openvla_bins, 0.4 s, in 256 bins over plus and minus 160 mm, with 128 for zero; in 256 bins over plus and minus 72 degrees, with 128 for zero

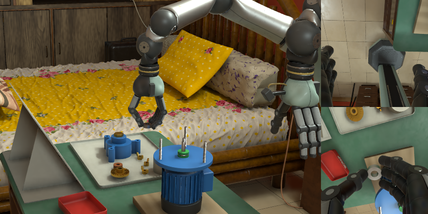R -39 44 1605, -3 95 32, 97 -4 23, 21, tips 0 -20 145, 23 16 146, 0 18 147, -23 14 146. L 304 73 1230, -2 95 31, -37 -30 88, 126, tips 0 76 145, 23 -74 147, 0 -74 147, -23 -74 147. Base. Camera 781, 2 -95 -31

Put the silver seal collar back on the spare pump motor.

180 123 63 128 139 132 8 128 130 127 128 126 128 128 127 127 128 126 128 128 128 128 128 128 128 255 128 128 128 128 128 128 128 128 128 128 128 128 128 128 128
